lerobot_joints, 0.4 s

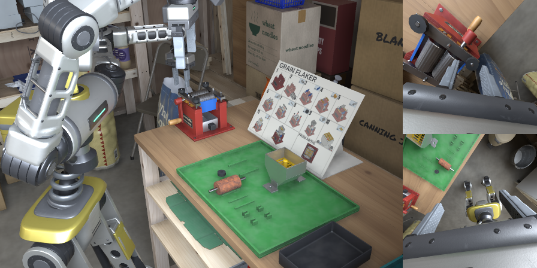R joints 157 -4 -119 60 -19 104 -125, 339 39 506, 0 0 -100, 0 -100 0, 110. L joints 71 120 -76 90 -80 87 -143, 167 649 189, 0 0 -100, -92 40 0, 42. Torso joints 446. Base. Camera 564 -904 817, -18 86 -48, 98 18 -5
{"right_j1.pos": 156.8, "right_j2.pos": -4.3, "right_j3.pos": -119.0, "right_j4.pos": 60.1, "right_j5.pos": -18.7, "right_j6.pos": 103.8, "right_j7.pos": -125.2, "right_grip.pos": 100, "left_j1.pos": 70.8, "left_j2.pos": 120.1, "left_j3.pos": -76.1, "left_j4.pos": 89.5, "left_j5.pos": -80.5, "left_j6.pos": 87.2, "left_j7.pos": -143.1, "left_grip.pos": 38, "t1.pos": 446.2, "forward.pos": 0.0, "left.pos": 0.0, "turn_left.pos": 0.0}

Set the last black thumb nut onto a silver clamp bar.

{"right_j1.pos": 156.8, "right_j2.pos": -4.4, "right_j3.pos": -119.0, "right_j4.pos": 59.7, "right_j5.pos": -18.7, "right_j6.pos": 104.1, "right_j7.pos": -125.3, "right_grip.pos": 100, "left_j1.pos": 68.5, "left_j2.pos": 119.0, "left_j3.pos": -68.4, "left_j4.pos": 104.6, "left_j5.pos": -79.3, "left_j6.pos": 89.9, "left_j7.pos": -99.4, "left_grip.pos": 38, "t1.pos": 445.2, "forward.pos": 0.0, "left.pos": 0.0, "turn_left.pos": 0.0}
